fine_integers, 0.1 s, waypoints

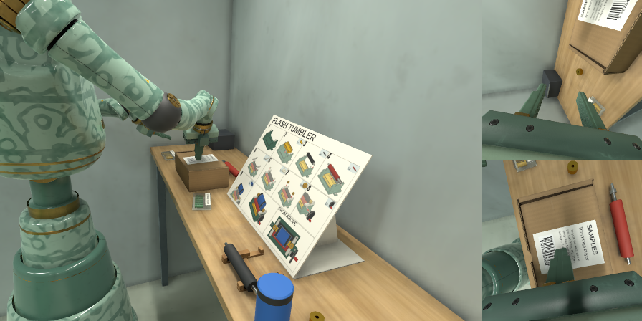R 446 91 90, 1 35 -94, 100 0 1, 0. L 382 244 155, 85 25 -47, -48 -1 -88, 55. Base. Camera 167 -911 442, 38 86 -33, 92 -39 5
44635,9132,9032,-20280,-20377,-3720,0,38241,24369,15505,-16250,13872,-7020,5497,0,0,0

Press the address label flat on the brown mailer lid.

42583,9098,9973,-20398,-20259,-3728,0,38222,24341,15466,-16126,13804,-7099,5498,27,31,6
